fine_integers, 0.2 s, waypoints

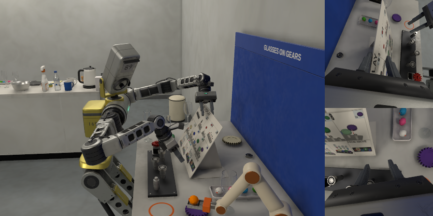R 368 -337 146, 48 13 -87, 27 -96 0, 52. L 540 -69 257, 2 -67 -74, -100 -3 0, 40. Base. Camera 281 -1529 769, 1 95 -31, 100 -2 -2
36797,-33724,14572,-29447,-4013,-7928,5196,53972,-6929,25704,18218,-17741,7054,3997,0,0,0

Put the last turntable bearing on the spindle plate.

36778,-33735,14574,-29448,-4016,-7925,5196,51727,-6980,26703,18206,-17746,7057,3992,-8,-1,-1
